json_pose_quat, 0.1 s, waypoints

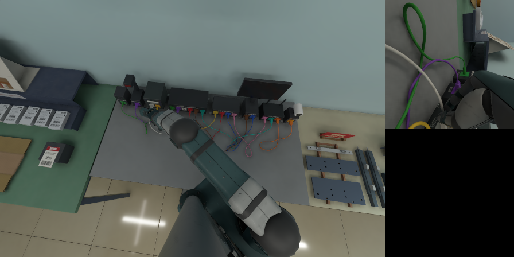R 83 749 45, 51 47 -72, -67 74 0, 0, tips 17 40 124, 17 54 126, 6 45 63. Base. Head 48 69. Camera -25 212 904, 25 27 -93, 74 -67 0
{"arm": {"position": [0.083, 0.749, 0.045], "rotation": [0.349, -0.333, 0.865, 0.137], "gripper": 0.000, "thumb": [0.017, 0.040, 0.124], "index": [0.017, 0.054, 0.126], "middle": [0.006, 0.045, 0.063]}, "base": [0.000, 0.000, 0.000], "head": [0.834, 1.200]}

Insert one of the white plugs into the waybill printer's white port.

{"arm": {"position": [0.090, 0.755, 0.044], "rotation": [0.350, -0.333, 0.864, 0.141], "thumb": [0.017, 0.060, 0.116], "index": [0.020, 0.034, 0.116]}, "base": [0.001, 0.000, -0.001]}
